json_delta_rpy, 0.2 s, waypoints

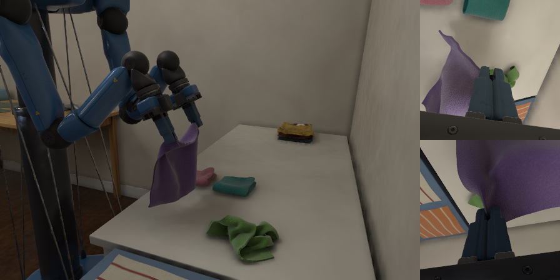R 511 -113 1057, 47 0 -88, 0 100 0, 5. L 514 68 1061, 48 0 -88, 88 0 48, 5. Base. Camera 898 -823 1287, -34 90 -28, 93 36 2

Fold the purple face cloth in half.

{"right": {"position": {"x": -0.7, "y": 0.2, "z": 0.5}, "rotation": {"roll": 0.0, "pitch": 0.0, "yaw": -0.1}, "grip": 0.00}, "left": {"position": {"x": -0.8, "y": -1.6, "z": -0.1}, "rotation": {"roll": 0.0, "pitch": -0.1, "yaw": 0.0}, "grip": 0.00}, "base": {"forward": 0.6, "left": 0.8, "turn_left": 0.0}}
